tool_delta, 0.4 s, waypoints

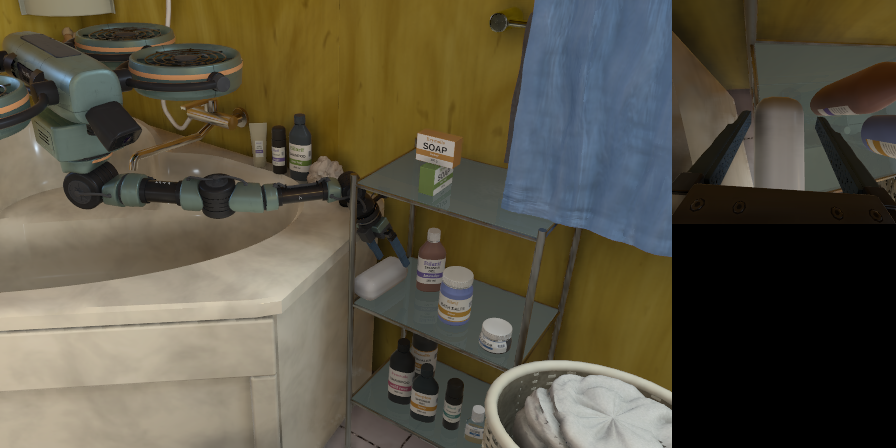R 147 816 1348, 44 88 17, 67 -20 -72, 80. Camera 884, 0 47 88, 100 -1 0

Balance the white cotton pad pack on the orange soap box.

R493510511494500506500
